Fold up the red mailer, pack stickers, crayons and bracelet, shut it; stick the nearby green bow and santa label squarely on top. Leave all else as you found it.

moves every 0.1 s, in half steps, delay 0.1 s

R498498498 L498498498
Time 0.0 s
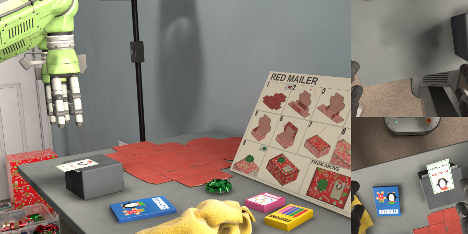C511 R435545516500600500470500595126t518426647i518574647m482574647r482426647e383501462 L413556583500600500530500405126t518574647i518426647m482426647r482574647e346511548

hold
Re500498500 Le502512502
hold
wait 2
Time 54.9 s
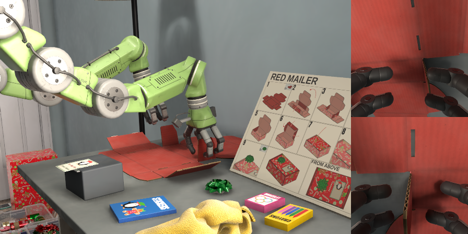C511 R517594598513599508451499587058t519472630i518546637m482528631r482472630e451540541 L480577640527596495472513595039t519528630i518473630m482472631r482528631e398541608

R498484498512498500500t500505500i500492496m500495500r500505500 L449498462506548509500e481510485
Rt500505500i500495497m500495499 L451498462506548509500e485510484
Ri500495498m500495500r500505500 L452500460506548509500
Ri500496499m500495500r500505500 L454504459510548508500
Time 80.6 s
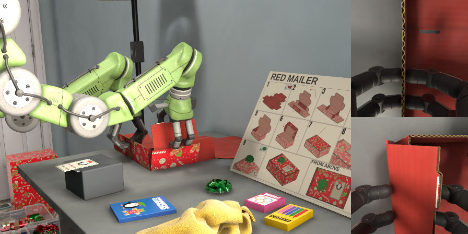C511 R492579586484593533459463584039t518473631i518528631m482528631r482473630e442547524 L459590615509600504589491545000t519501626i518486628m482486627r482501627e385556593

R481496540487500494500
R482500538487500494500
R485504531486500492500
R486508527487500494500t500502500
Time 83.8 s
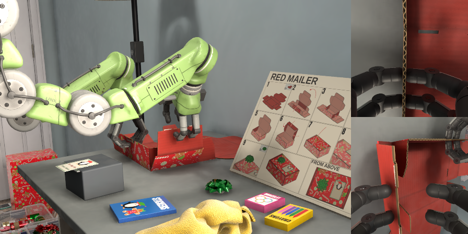C511 R496570579476582551464443574040t518472631i518527631m482527631r482472630e445544517 L459590615508600504589491545000t519501627i518486629m482486628r482501628e385556593

R500478490484500493500 Lt500498498i500507497m500506497r500493496
R502474489478500490500 Lt500501500i500501500m500500501r500499500
R498476500474500488500e498458523 L498500500i500499500m500499500r500501500e500504500
R492480514471500487500e496474515 Lt500502500i500498500m500498500r500502500e502500500
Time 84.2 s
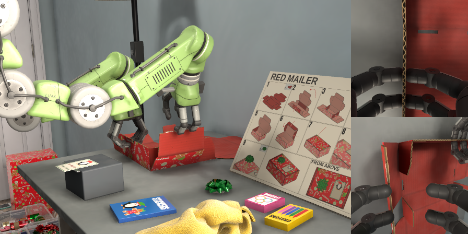C511 R497565576481589541461455580040t518472631i518527631m482527631r482472630e445540519 L459590615508600504589491544000t519502627i518486629m482486628r482501628e385556593

R483488531473498486500 L498490500t500502500i500498500m500497500r500502500
R477492545473500486500t500503500i500499500m500499500r500501500 L498476500t500504500i500496500m500496500r500504500
R472498550478500490500t500509500i500493500m500493500r500507500 L499462504500498498500t500514502i500490501m500490501r500516501
R470506548484500491500t500513500i500488500m500488500r500512500 L501452508498494498500t500515503i500490501m500490502r500517502
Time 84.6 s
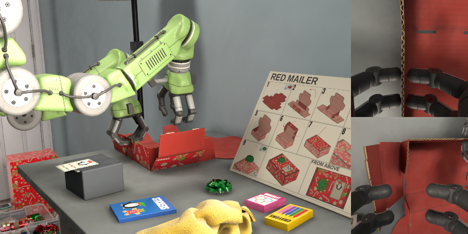C511 R494564583489597523458475587037t518474631i518527631m482527631r482473630e443535526 L459587615508600504589491544008t519506627i518482629m482482629r482505628e385555593

R471512546490500492500t500507500i500492500m500491500r500509500 L512456524493478495500t500512503i500492501m500494502
R473516543493500493500t500500498i500495497m500495497r500505497 L524470543488458488500i500497501m500499501
R475518543495500493500t500496500i500498500m500498500r500502500 L530482558483446485500i500501500m500502500
R473520543497500492500t500500501i500497500m500498500r500503500 L533486561483444483500t500501500i500503500m500504500
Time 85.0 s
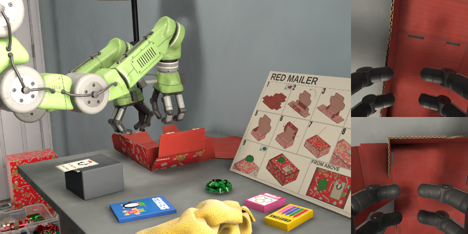C511 R488567592494599515457484589020t518482630i518517629m482517629r482483629e441535534 L463579621514599500578489562031t519520630i518473630m482475630r482520630e388550596

R475522541497500492500t500503500i500498501m500498501r500502501 L537486559485442482500i500504500m500504500r500501500
R476528537495500493500t500501499i500499500m500499500r500501500 L540488556487442484500i500504500
R479534528t500506497i500491496m500491496r500509496 L548492553491442485500
R485538519502500498500t500503500i500499500m500499500r500500501 L555496549494440487500
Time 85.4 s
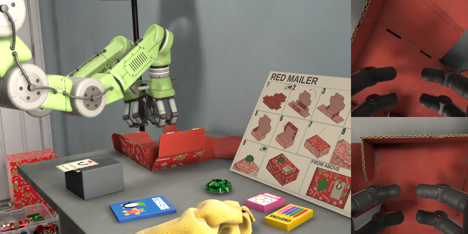C511 R484572601499599511456489589017t518483630i518515630m482515630r482485630e438538539 L471577634525597497545491589027t519521630i518478630m482478630r482521630e392548603

R490540510506500501500t500505499i500494498m500494498r500506498 L559498545496440489500
R493544505t500499501i500504502m500504502r500496502 L562498544496440489500
R496544501506500501500 L564498542496440489500
R496544501506500501500 L562498544496438489500
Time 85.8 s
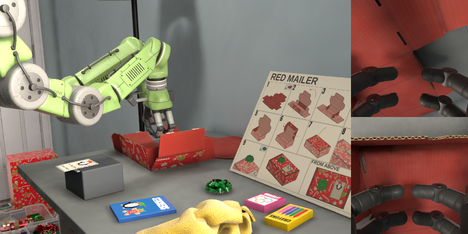C511 R482581603499599514456487589010t518486629i518512629m482512629r482488629e436543539 L484577644531595505502494600026t519521630i518479630m482479630r482521630e399544607

R496544499504500501500t500500501 L562498544496438489500
R494546499504500501500 L562498542496440489500
R496532499504500501500 L546498529499458492500
R498514498 L520498511499480496500
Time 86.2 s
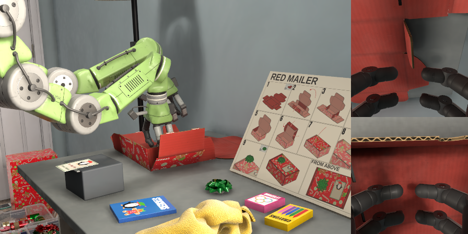C511 R481591604498598517456483588013t518486631i518514630m482515630r482485630e434548536 L497577654533593515461499592026t519521630i518479630m482479630r482521630e408537611

Re500470498 L502498500e500486498
L497498496502500498500
hold
L498498498
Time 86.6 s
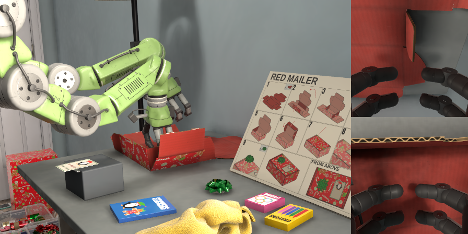C511 R481592604497598518456483588013t518486631i518515630m482515630r482485630e434549536 L499577655533593516456500590026t519521630i518479630m482479630r482521630e409534611

hold
hold
R499498496
hold
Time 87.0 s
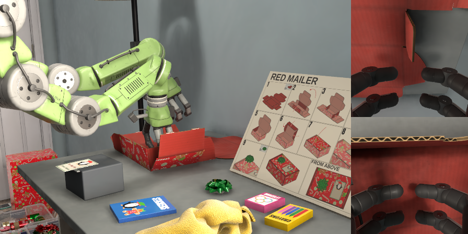C511 R481592604497598518456483588013t518486631i518515630m482515630r482485630e434549536 L499577655534593516457500590026t519521630i518479630m482479630r482521630e409534611

hold
hold
R500522498500498500500 L500516498
R499544496 L498534498
R499544494 L498544498500498500500
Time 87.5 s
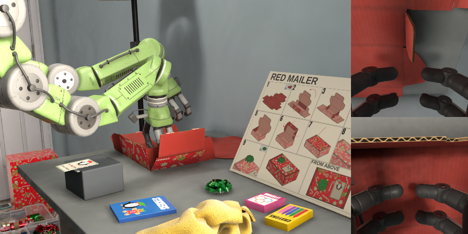C511 R481593604497598518456483588013t518486631i518515630m482515630r482485630e434549535 L499578655534593517457500590026t519521630i518479630m482479630r482521630e409535611

R495528495 L498540500t500499500i500502500m500503500r500497500
R493520495 L498532498t500496500i500505500m500505500r500495500
R491522495 L496524499
Rt500498502 L498514498t500496500i500505500m500505500r500495500
